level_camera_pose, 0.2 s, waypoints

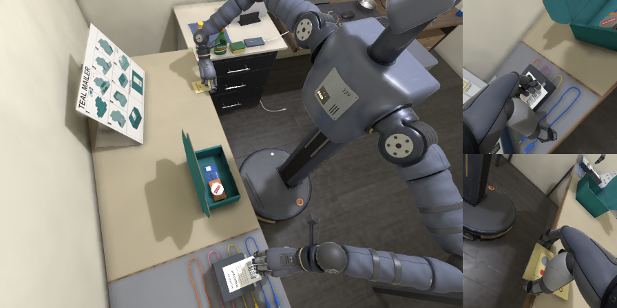R 3 920 836, 0 100 0, 36 0 -93, 74, tips 15 1 125, 23 89 126, 6 91 126, -10 40 66, -21 39 60. L 228 805 23, 1 100 -1, 100 -1 6, 83, tips 15 2 125, 21 -96 125, 4 -96 125, -12 -97 122, -27 -97 106. Base. Camera 1747, 11 90 43, 99 -12 0
R501730459500600500536500407074t500500500i500500500m500500500r500500500l500500500 L557701256501600499600499506083t500500500i500500500m500500500r500500500l500500500 B500500500

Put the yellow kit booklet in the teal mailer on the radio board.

R501730459500600500536500407073t500499500i500497500
